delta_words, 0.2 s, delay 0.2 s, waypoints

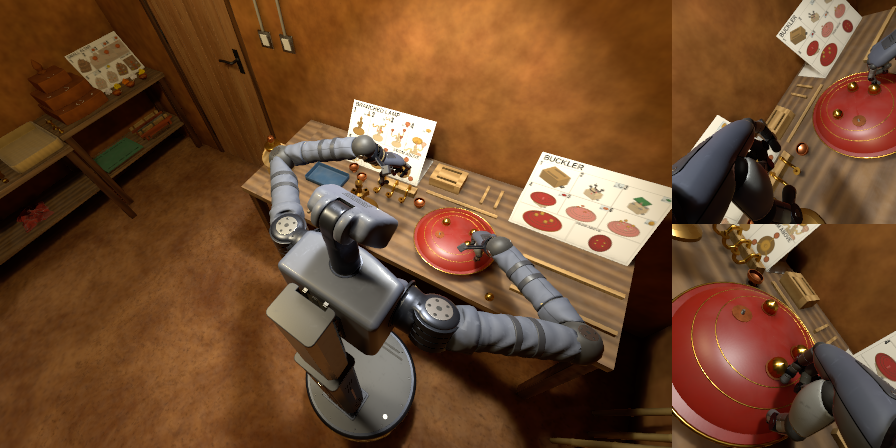R 383 1069 618, 0 100 0, 8 0 100, 23, tips 15 19 124, 15 70 125, 7 44 74, -10 40 66, -21 39 60. L 105 853 805, 0 100 0, -90 0 -44, 29, tips 16 -17 107, 17 -77 108, 6 -44 74, -10 -40 66, -21 -39 60. Base. Camera 1165, -10 80 59, 99 12 0

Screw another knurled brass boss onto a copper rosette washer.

R left 22 near 6 ccw 1 close 1t500500500i501500501m500500499r500500499l500500500 L left 1 tipaway 0t500501500i500500500m500500500r500500500l500500500 B500500500
